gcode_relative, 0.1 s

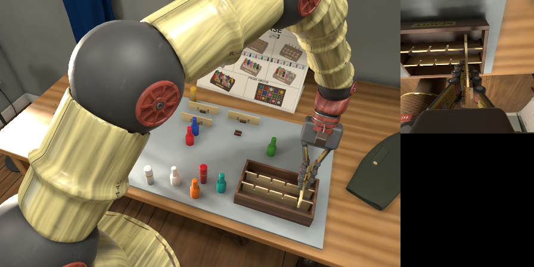R 544 -271 114, -38 -4 -93, 10 -100 0, 3. Base. Camera -22 -247 820, 61 32 -72, 45 -89 -1

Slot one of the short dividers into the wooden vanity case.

G91 G1 X0.0 Y0.6 Z-3.4 A-0.1 B-0.2 C0.3 S0.0
